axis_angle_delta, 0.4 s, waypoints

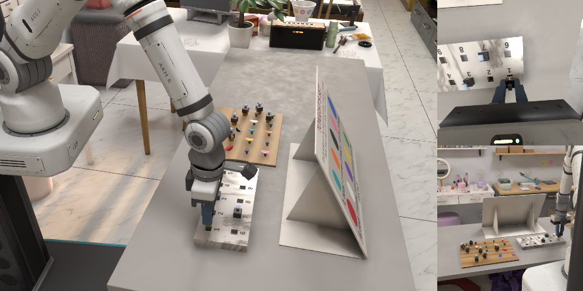R 536 -215 66, 1 0 -100, -9 -100 0, 18. Base. Camera 606 -848 699, -6 82 -57, 100 9 1

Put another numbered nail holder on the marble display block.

position: -0.1 0.0 -1.6; rotation: 0.00 0.01 1.00 0.5; gripper: 1.3
base: 0.0 0.0 0.0
